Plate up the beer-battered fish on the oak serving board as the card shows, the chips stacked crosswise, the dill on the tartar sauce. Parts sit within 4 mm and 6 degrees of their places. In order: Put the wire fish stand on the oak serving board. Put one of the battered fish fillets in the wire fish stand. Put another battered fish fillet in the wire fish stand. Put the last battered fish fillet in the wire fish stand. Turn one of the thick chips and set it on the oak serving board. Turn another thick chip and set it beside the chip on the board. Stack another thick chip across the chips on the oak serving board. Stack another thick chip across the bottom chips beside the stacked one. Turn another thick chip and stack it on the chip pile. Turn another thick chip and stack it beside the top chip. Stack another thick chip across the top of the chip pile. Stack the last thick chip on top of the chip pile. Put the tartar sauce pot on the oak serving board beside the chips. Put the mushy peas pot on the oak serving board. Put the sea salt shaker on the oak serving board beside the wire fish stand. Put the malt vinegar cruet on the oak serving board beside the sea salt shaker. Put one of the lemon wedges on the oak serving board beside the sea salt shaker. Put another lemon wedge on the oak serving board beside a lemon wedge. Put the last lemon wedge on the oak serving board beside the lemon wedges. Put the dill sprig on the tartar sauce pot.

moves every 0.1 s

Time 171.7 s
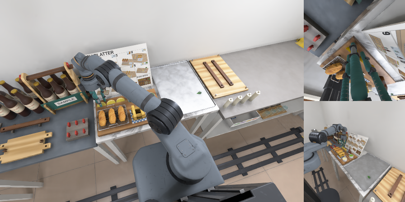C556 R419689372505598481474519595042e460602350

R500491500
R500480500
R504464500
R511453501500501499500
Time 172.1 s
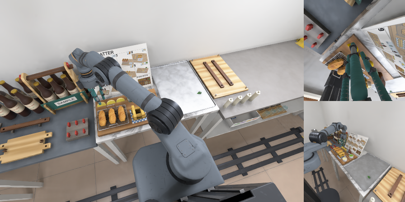C556 R419683372505598481474519595042e461596350

R522449503500504499500
R533454504499508499500
R543465505500516498500
R549477506501524497500
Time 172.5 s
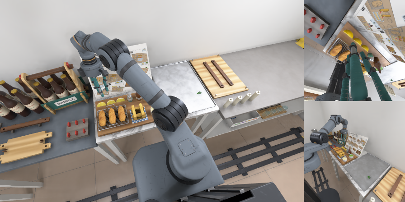C556 R433661375503598482487518597042e474576350

R555488507501527497500
R560496508500528497500
R563501509500527497500
R563503509501526497500
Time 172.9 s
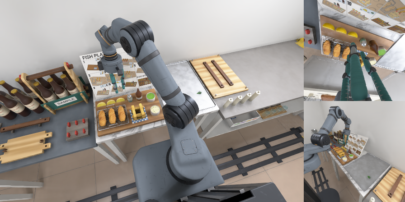C556 R458659378499599483529516594042e495562350

R563503508501526497500e549484500
R563503508501526498500
R563504509501526498500
R562504509501526497500
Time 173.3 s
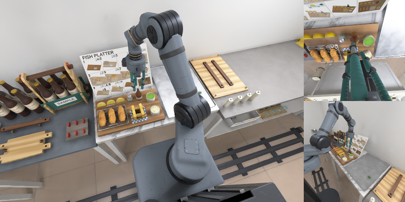C556 R486661382496599486564513576042e515556350

R562504509501526497500
R563503509501526497500
R563503509501526497500
R562504510501526497500
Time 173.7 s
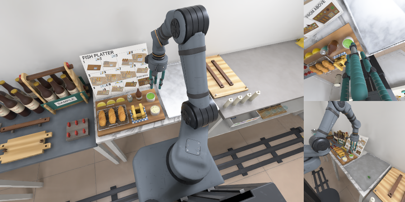C556 R514662385495599490589509544042e533552349

R562504510502526497500
R563504509502526497500
R563504509502526497500
R563504509501526497500
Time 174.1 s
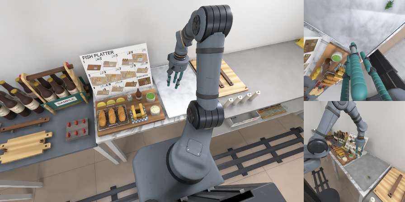C556 R542664389495600494600505505042e549552349

R562504510501525497500
R562504510502526497500
R562506510502526496500
R561510509502525496500
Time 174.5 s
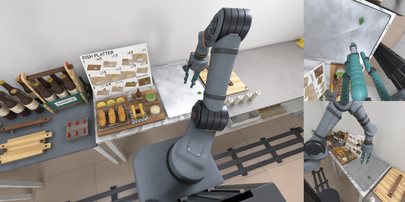C556 R569666393497600498594502466042e564554350

R555520508502522497500
R547530507502519498500
R532537506501511498500
R518540504
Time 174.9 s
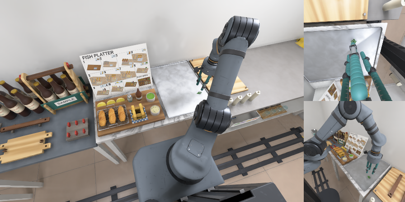C556 R589676396499600499582500442042e576564356

R506531502
R501518501
R499508500
hold
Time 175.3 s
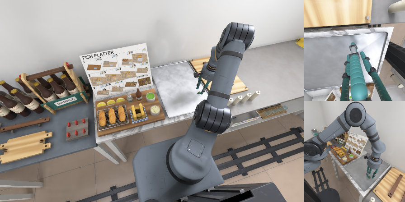C556 R592688396500600499581500442042e578569360

hold
hold
hold
R499507500500499500500
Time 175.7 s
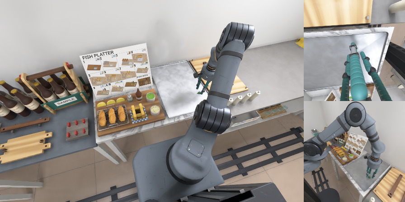C556 R592688396500600500582500442042e578569360

R499513500500498501500
R499514500
R500510500501500500500
R500505499
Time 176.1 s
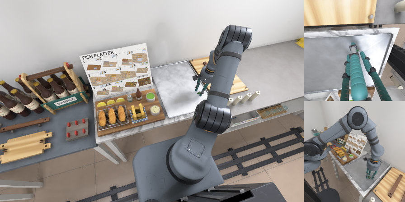C556 R592693396500600500582500443042e579573362

hold
R500500500
hold
R500500500500500500482
hold
R500500500
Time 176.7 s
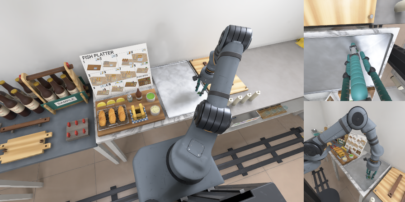C556 R592693396500600500582501443036e579573362

hold
hold
hold
R500499500
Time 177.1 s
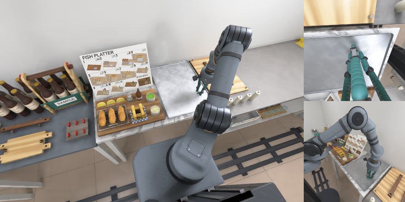C556 R592693396500600500582500443028e579573362

R497492499
R492485496
R476483488500500500505
R460485479
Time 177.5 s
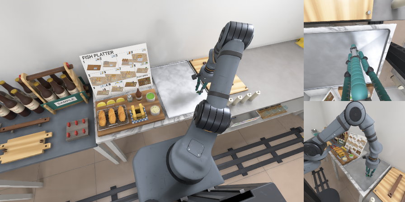C556 R587688394500600501582501443028e575567359

R450488475
R447490473
R446491472e466483488
R446492472e465485488
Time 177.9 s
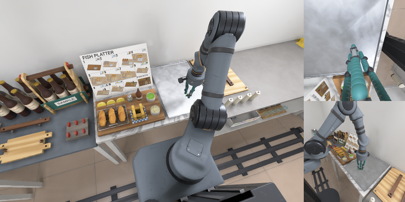C556 R564683382501600501582500443028e560557354

R446492471498501501500e464485488
R445491472
R445491472
R445492472
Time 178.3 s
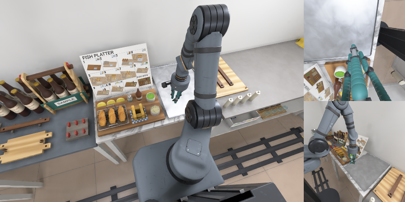C556 R540679370500600500582500442028e543551348

R446492473499500500500e465492480
R447492474e472496477
R453495476e479499479
R462499480e483502486
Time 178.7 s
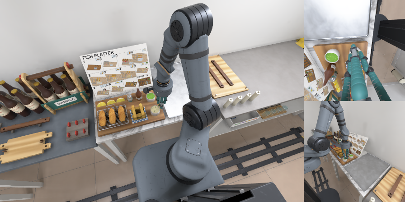C556 R517676359501600500582499442028e529548339

R477505488e489505495
R491509496499501501500e494507503
R499507501
hold
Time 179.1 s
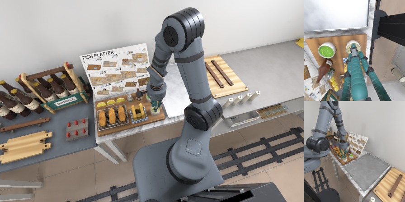C556 R510679356501600499581499442028e525550338

R500500500
hold
hold
hold
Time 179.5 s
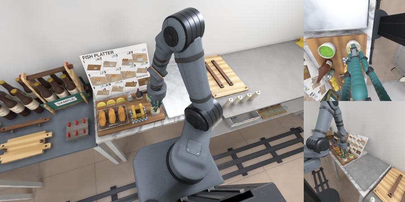C556 R510679356500600499581500442028e525550339

R499504502
R498507503
R499508502e501507502
R500506500e502506500
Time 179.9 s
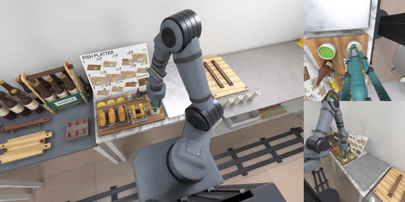C556 R510681357501600499581499442028e524553340

R501503499
hold
hold
R500500500500500500514
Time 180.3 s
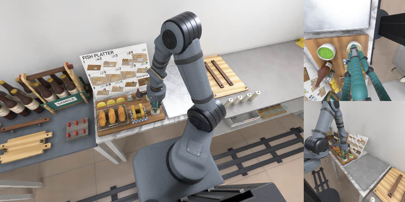C556 R510682357500600499581499442028e524553340

hold
hold
hold
hold
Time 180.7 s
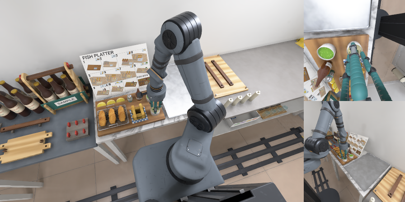C556 R510682357500600500581500442042e524553340

hold
R500499500
R499493500
R500484500
R501472501
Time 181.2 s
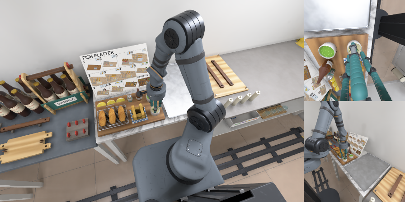C556 R510679356500600500581500442042e526551338

R503461501
R506452502
R509448503
R512449504
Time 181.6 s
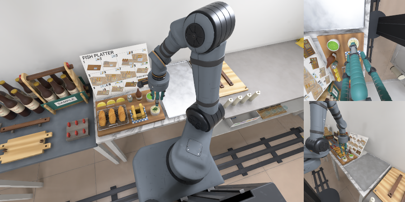C556 R512658357499600500581501442042e538542325

R513453504
R510464503
R507476503
R504488502
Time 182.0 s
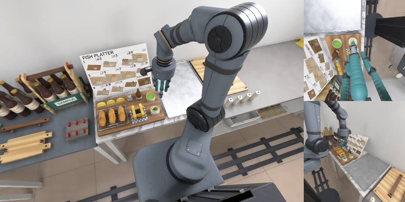C556 R516643358499600500581501442042e546539316

hold
hold
hold
hold
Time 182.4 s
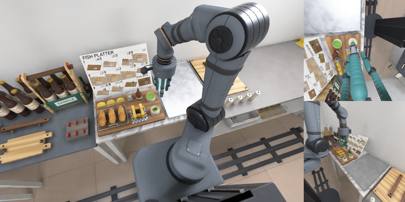C556 R517641359500600499581500442042e546539316

hold
hold
hold
hold
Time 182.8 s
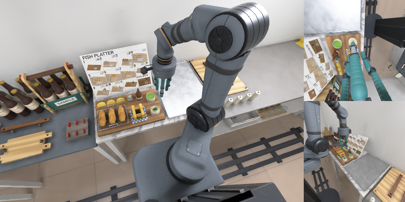C556 R517641359500600499581500442042e546539316

hold
hold
hold
hold
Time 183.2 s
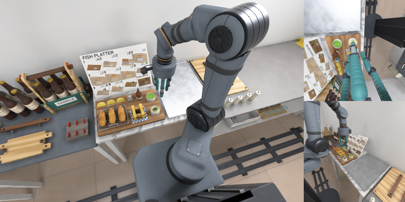C556 R517641359500600499581500442042e546539316

done
